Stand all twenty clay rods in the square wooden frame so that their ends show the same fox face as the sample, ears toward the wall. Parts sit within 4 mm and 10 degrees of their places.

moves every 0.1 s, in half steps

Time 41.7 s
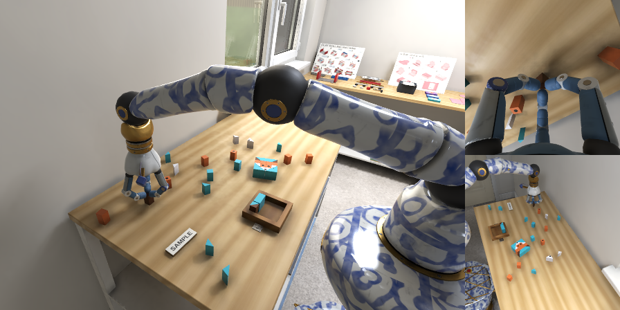C532 R447622378500600499403500524008t500488633i511506632m490506633e520538350

Rt500504500i496498500m504497500
Rt500501499i499499499m501499499
hold
hold
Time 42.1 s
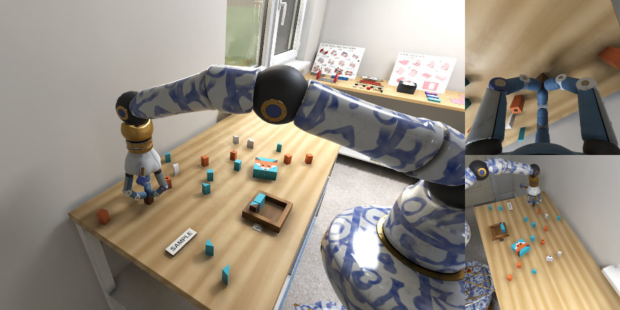C532 R447622378500600499403500524007t500489633i510506633m490506633e520538350

Rm502499498
R502498502502498500500
R516492500502492500500
R537482502500482500500e517444484
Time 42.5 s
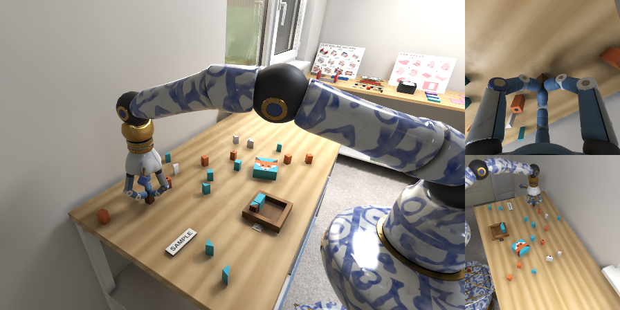C532 R448622378500600500402500521007t500489633i511506633m490506633e520536349

R571466504500462500500
R602456506500446500500
R618446506500438500500
R622444505500436498500
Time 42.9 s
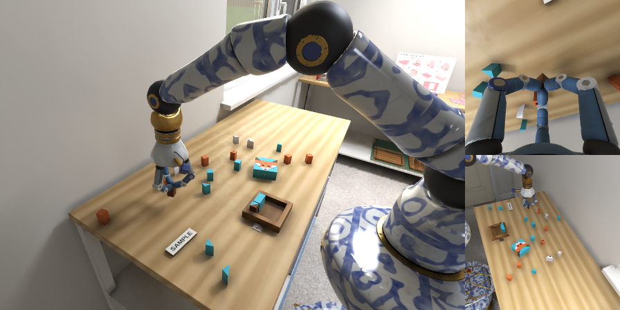C532 R467613379498600500401498487007t500489633i511506633m490506633e532513347

R620458506499436496500
R623474507499436496500
R621488507500436498500
R620494506502436498500
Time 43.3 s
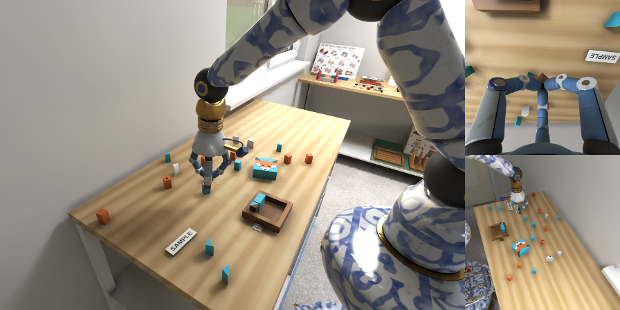C532 R492607381498600499417498445007t500489633i511506633m490506633e549496349

R621498507502436498500
R621500507500436498500
R619502508499438496500
R614506507499440496500
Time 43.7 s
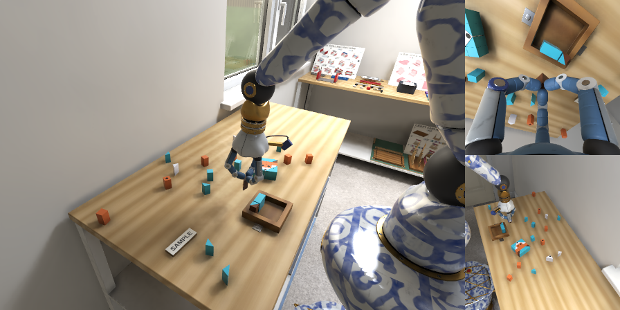C532 R517607382499600499450499413007t500489633i511506633m490506633e565487350

R587512505500454498500i498500498m501499499
R556516504500470498500
R525510502502486498500
Ri498500499
